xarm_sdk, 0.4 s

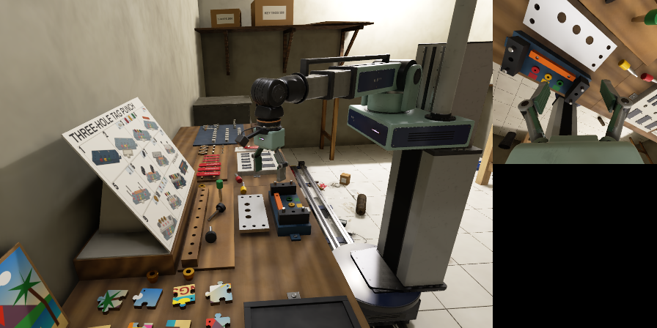R 557 345 114, 0 0 -100, 60 -80 0, 83. Base. Camera 648 1079 443, -3 -93 -37, -100 5 -3
arm.set_servo_cartesian([557.0, 345.5, 113.6, 179.9, 0.1, 36.9])
arm.set_gripper_position(734)
base.move(0.0, 0.0, 0.0)

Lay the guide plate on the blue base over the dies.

arm.set_servo_cartesian([597.0, 376.4, 92.6, 179.9, 0.2, 75.8])
base.move(0.0, 0.2, 0.0)
